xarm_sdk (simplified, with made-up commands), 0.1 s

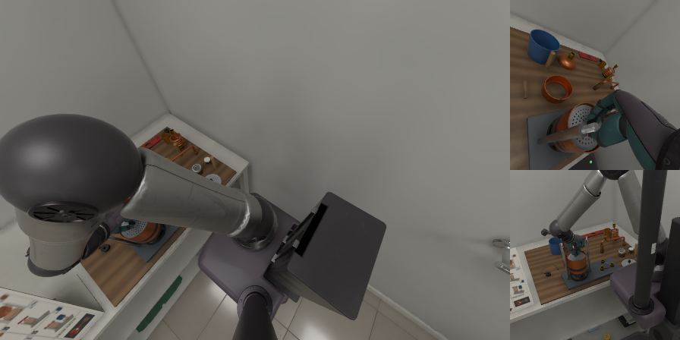R 411 221 943, -4 -8 -100, 70 -71 3, 7, tips 15 34 124, 24 56 126, 6 56 125, -10 43 56, -22 42 51. Base. Camera -19 100 1547, 30 -42 -86, -81 -58 0
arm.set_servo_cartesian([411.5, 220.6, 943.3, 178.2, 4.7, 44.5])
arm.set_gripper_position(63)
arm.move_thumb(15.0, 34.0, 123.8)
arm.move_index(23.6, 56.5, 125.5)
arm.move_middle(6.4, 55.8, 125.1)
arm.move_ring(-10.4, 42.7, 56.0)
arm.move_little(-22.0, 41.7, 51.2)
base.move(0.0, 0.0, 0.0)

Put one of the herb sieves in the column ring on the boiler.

arm.set_servo_cartesian([411.4, 219.6, 935.6, 178.2, 4.7, 44.5])
arm.set_gripper_position(0)
arm.move_thumb(16.3, 47.6, 119.8)
arm.move_index(22.6, 48.1, 122.4)
arm.move_middle(6.0, 49.1, 121.9)
arm.move_ring(-10.6, 43.0, 55.8)
arm.move_little(-21.6, 41.6, 51.2)
